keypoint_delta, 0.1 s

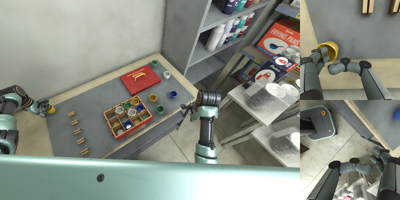R 229 640 271, 0 100 6, 21 -6 98, 19, tips 0 26 99, 12 65 146, -12 59 147. L -645 711 323, 1 100 0, 47 0 -88, 18, tips 0 -26 98, 12 -62 146, -12 -59 147. Base. Camera 1639, 0 85 52, 100 0 0

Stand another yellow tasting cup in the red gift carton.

R500500500501500504499500495t500500500i500500500m500501499 L500512500497500505502499497t500500500i500500500m500500500 B500500500
